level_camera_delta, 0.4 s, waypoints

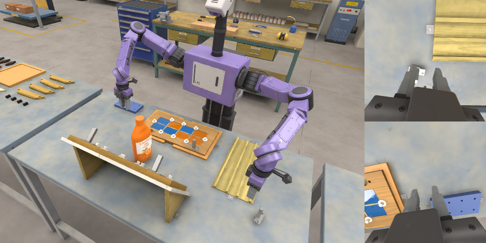R -301 756 1107, 0 100 0, -89 0 46, 28. L 308 752 541, 0 100 1, 60 -1 80, 36. Base. Camera 865, 2 61 79, 100 -4 0

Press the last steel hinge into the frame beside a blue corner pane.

R500500500500500500500 L530517452499504500500 B500500500
